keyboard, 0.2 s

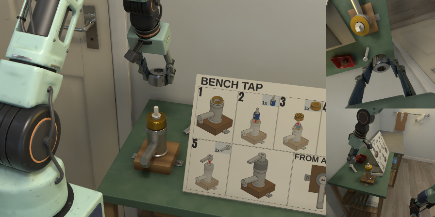R -26 707 1273, 11 92 39, -96 0 29, 58. Base. Camera 918, -1 54 84, 100 2 0

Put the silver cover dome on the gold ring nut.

> a2 r12 s45 k2 x10
